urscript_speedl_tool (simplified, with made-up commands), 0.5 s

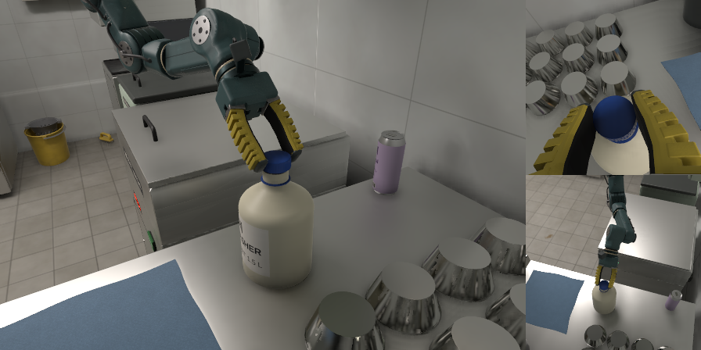R 13 234 459, 39 62 -68, -87 0 -49, 39. Base. Camera 439, -2 49 87, 100 3 0

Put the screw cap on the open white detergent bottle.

speedl(in_tool([-0.016, 0.000, 0.014, -0.01, 0.00, 0.00]), a=5)
rq_move(94)
set_base([0.000, 0.000, 0.000])
